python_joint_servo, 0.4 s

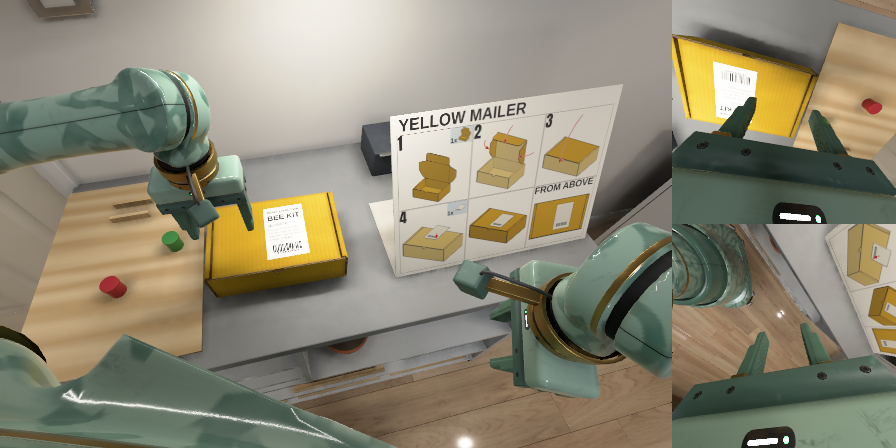R joints 100 38 -103 144 104 -99 40, 304 -125 178, 15 3 -99, 98 14 16, 46. L joints 59 70 -59 135 116 -116 -49, 340 293 162, 1 1 -100, -53 85 0, 74. Torso joints 342. Base. Head 20 54. Camera 133 25 568, 55 20 -81, 34 -94 0
right.servo_j([1.744, 0.668, -1.799, 2.521, 1.810, -1.727, 0.695])
right.gripper.move(0.046)
left.servo_j([1.027, 1.229, -1.036, 2.351, 2.023, -2.025, -0.854])
left.gripper.move(0.074)
torso.move(0.342)
base.move(0.000, 0.000, 0.000)
head.move(0.351, 0.949)

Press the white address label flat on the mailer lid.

right.servo_j([1.745, 0.668, -1.799, 2.520, 1.810, -1.728, 0.695])
left.servo_j([0.935, 1.575, -0.972, 2.471, 2.003, -1.784, -1.126])
left.gripper.move(0.090)
head.move(0.349, 0.948)
